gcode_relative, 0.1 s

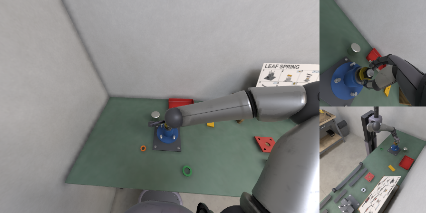R 434 -20 178, -1 -1 -100, 100 -1 -1, 38, tips 12 15 104, 20 65 105, 6 65 105, -8 34 51. Base. Head 4 49. Camera 129 4 646, 66 5 -75, 7 -100 0

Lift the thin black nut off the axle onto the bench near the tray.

G91 G1 X0.0 Y0.0 Z0.0 A0.2 B0.1 C-12.4 S38.9
